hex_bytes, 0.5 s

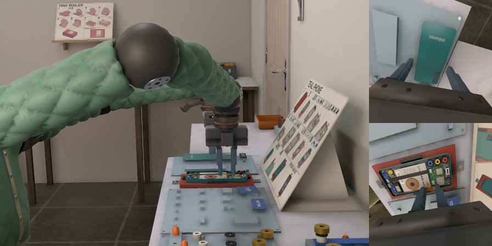R 104 406 1426, 0 100 0, 100 0 -2, 23. L 76 403 1696, 0 100 0, -1 0 100, 84. Camera 1269, 0 19 98, 100 3 0

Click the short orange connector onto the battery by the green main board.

8648038307FB80181CCF18048037FE8008008003C6
